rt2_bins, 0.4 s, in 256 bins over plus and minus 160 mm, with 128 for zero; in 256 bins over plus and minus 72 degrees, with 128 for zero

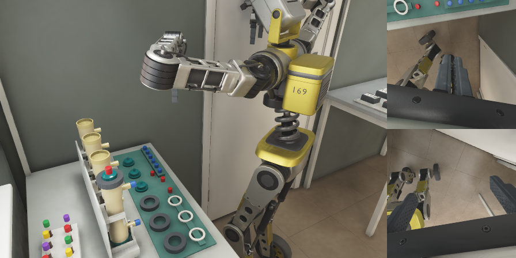R 275 -318 1226, 3 -7 -100, 13 -99 7, 110. L 331 236 1090, 0 -1 -100, 66 -75 1, 4. Base. Camera -291 1003 1503, 50 -72 -48, -82 -58 1

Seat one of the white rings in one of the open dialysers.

0 128 128 128 128 128 128 0 112 188 85 129 128 155 239 128 128 128
